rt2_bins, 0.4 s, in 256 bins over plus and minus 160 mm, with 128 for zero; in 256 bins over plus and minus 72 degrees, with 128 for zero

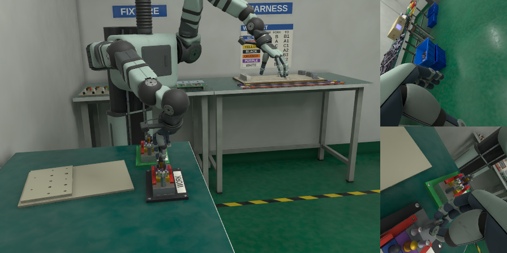R 530 -286 59, 0 0 -100, -95 31 0, 7, tips 12 31 104, 20 53 105, 5 48 105, -9 34 55. L 482 291 235, 0 0 -100, -100 0 0, 81, tips 13 10 103, 18 -89 104, 3 -89 105, -11 -90 102. Base. Camera 1299 -837 416, -73 63 -27, 66 75 -3

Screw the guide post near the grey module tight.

0 127 127 128 128 128 40 255 129 132 127 127 126 128 128 126 127 128 128 127 128 127 128 128 128 128 0 128 128 128 128 128 128 128 128 128 128 128 128 128 128 128
